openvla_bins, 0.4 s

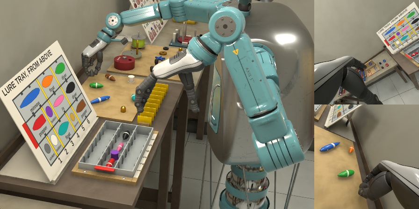R -264 -130 2112, -8 89 44, -84 18 -51, 8, tips 15 29 124, 15 62 125, 7 43 67. L 24 3 1130, -5 89 45, 100 5 2, 96, tips 15 12 123, 21 -106 124, 4 -106 125. Base. Camera 900, 5 -89 -45

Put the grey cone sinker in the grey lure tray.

155 147 69 128 113 120 0 129 131 127 129 126 127 128 129 125 128 128 128 128 128 128 255 128 128 128 128 128 128 128 128 128 128 128 128
